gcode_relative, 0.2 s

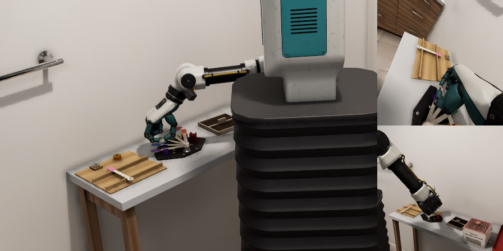R 392 -373 56, 1 0 -100, 94 34 1, 5, tips 17 32 106, 18 61 108, 6 44 67, -10 42 59, -22 41 53. Base. Camera 81 1389 840, 12 -92 -38, -99 -9 -9

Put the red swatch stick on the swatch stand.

G91 G1 X-34.8 Y-17.2 Z-1.0 A-0.1 B-0.3 C5.1 S0.0
